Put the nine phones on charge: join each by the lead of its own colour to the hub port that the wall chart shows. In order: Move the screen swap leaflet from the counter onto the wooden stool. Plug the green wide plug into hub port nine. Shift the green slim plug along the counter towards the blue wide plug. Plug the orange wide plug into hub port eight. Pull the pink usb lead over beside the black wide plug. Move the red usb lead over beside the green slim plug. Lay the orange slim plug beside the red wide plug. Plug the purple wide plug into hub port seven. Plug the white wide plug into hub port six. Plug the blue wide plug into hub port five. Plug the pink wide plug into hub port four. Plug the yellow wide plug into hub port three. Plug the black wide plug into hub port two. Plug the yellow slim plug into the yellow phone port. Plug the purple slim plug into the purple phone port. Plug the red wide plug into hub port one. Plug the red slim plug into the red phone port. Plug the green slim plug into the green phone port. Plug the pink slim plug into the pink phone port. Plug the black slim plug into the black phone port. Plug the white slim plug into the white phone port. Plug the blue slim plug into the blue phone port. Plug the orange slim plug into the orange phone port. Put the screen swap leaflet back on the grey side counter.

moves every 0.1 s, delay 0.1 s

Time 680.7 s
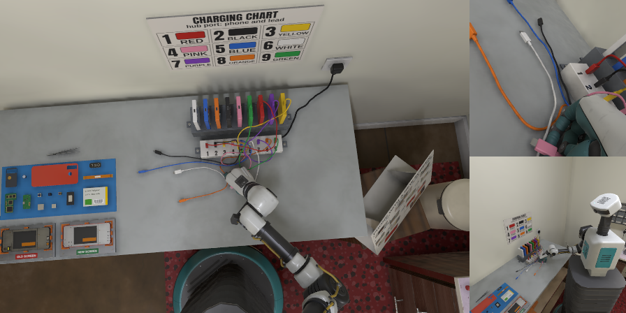C580 R498819279497600502433497574002t517534606i519558607m507544573r490541566l479539560e560763194

Rm500500497r500500497
Ri500489494m500500497r500500497l501501497
Rt502511495i496491495m500500497
Ri495491496m500500497r500500497l500500498
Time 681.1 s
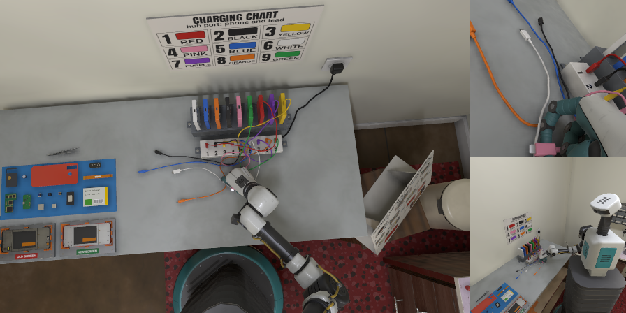C580 R498819279497600502433497574000t516535605i525555607m507544569r490540562l479540556e560763194

Ri496490495m500500497r500500497l500500498
hold
Rt502512495i501488494m500500497r500501497l500501498
hold
